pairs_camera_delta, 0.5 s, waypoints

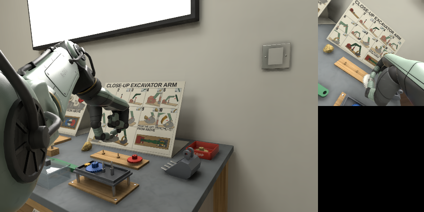R -143 97 589, 7 98 20, 54 -20 82, 2, tips 22 40 128, 25 68 130, 8 54 76, -14 52 67. Base. Camera 280, -3 -99 -14

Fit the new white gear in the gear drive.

position x=+0 y=+32 z=-80 rotation rx=-0.8 ry=+2.1 rz=-0.3 grip=-2 thumb thumb_x=+0 thumb_y=+6 thumb_z=-2 index index_x=+1 index_y=-7 index_z=-3 middle middle_x=+0 middle_y=+0 middle_z=+0 ring ring_x=+0 ring_y=+0 ring_z=+0 | base forward=+0 left=+0 turn_left=+0.0
